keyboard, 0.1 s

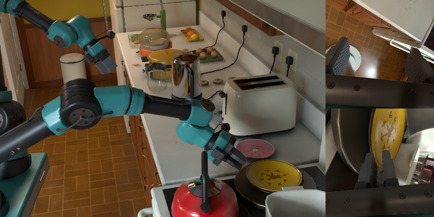R 209 744 1124, 79 53 -31, 51 -85 -14, 13. L -241 565 1549, 54 83 -13, 40 -39 -83, 94. Camera 819, -2 44 90, 100 5 0

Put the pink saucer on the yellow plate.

R> a4 r2 w19 q2 z17
